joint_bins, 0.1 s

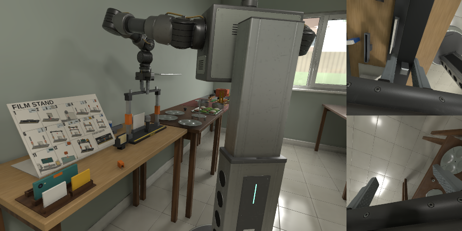R joints 116 30 -115 99 -75 20 156, 544 -250 369, 0 0 -100, 0 100 0, 110. L joints 111 55 -123 110 -71 6 -71, 468 412 273, 0 0 -100, -55 -84 1, 28. Torso joints 856. Camera -754 396 417, 96 -14 -23, -13 -99 4

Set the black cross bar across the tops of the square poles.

128 128 128 128 128 128 128 255 127 127 128 127 129 127 128 0 128
